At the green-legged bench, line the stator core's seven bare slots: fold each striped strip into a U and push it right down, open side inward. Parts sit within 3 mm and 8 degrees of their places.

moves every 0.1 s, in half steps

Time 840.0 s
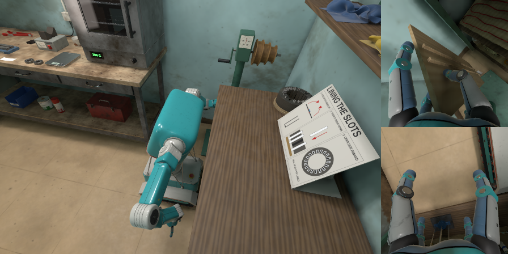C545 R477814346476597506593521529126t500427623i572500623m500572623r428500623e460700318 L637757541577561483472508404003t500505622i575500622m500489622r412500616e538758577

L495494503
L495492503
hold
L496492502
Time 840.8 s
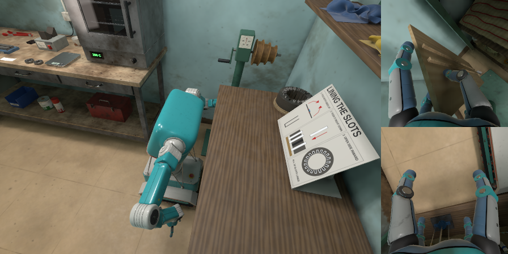C545 R477814346476597506593521529126t500427623i572500623m500572623r428500623e460700318 L636757542577561483472509404003t500505622i575500622m500489622r412500616e537758578

L495492503
L493492502
hold
L493492502
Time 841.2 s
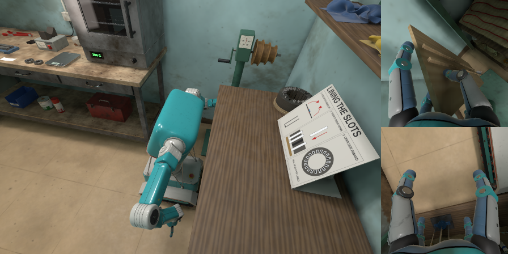C545 R477814346476597506593521529126t500427623i572500623m500572623r428500623e460700318 L636757543577561483472509404003t500505622i575500622m500489622r412500616e537758578

L493492502
L493492502
L493492502
hold
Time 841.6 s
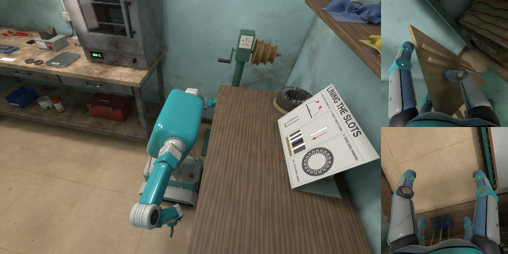C545 R477814346476597506593521529126t500427623i572500623m500572623r428500623e460700318 L635756543577561483472509404003t500505622i575500622m500489622r412500616e536758579

hold
hold
hold
L496494502
